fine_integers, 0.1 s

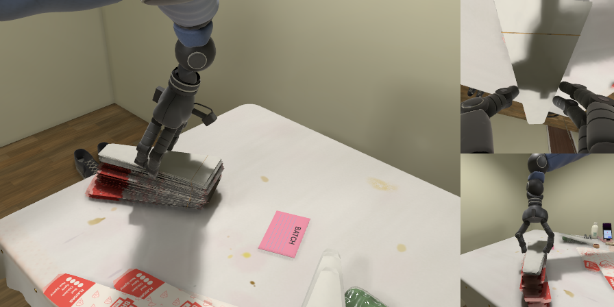R 684 -281 115, -19 30 -94, -90 -43 5, 70, tips 0 -46 176, 15 51 178, -15 42 177. Camera 142 -1059 731, 58 60 -55, 71 -70 0
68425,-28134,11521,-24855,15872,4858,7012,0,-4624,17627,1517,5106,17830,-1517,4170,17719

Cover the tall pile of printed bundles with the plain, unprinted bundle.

68412,-28163,11293,-24846,15890,4815,5517,0,-3452,17471,1517,3631,17708,-1517,3705,17682
